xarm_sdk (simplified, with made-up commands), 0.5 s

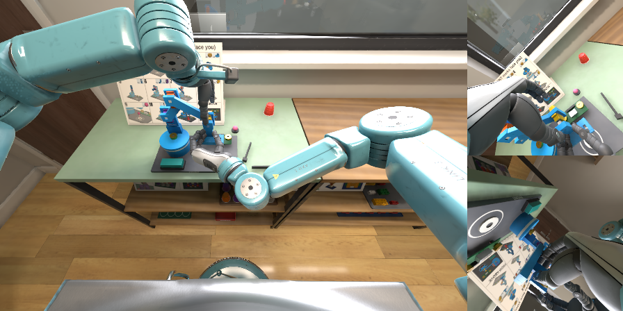R 494 76 945, 100 6 -4, -6 100 -1, 14, tips 16 31 125, 24 60 125, 7 60 126. L 528 74 1010, 2 0 -100, -100 0 -2, 74, tips 15 -2 124, 24 -91 125, 7 -91 125. Base. Camera 174 0 1274, 59 0 -80, 1 -100 0
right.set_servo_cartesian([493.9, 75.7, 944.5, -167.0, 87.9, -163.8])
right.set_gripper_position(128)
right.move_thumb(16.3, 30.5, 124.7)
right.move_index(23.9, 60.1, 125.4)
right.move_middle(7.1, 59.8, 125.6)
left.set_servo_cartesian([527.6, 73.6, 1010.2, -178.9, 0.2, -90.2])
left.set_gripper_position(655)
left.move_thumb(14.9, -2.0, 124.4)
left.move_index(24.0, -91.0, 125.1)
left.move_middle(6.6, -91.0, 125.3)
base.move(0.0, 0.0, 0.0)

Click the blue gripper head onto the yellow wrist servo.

right.set_servo_cartesian([494.6, 75.7, 944.6, -167.3, 87.8, -164.1])
right.set_gripper_position(1)
right.move_thumb(17.7, 49.8, 118.6)
right.move_index(22.2, 50.3, 122.1)
right.move_middle(6.0, 49.4, 121.6)
left.set_servo_cartesian([528.4, 73.4, 995.3, -179.4, 0.2, -89.7])
left.set_gripper_position(548)
left.move_thumb(14.9, -8.1, 124.4)
left.move_index(23.9, -83.6, 125.1)
left.move_middle(6.6, -84.9, 125.3)
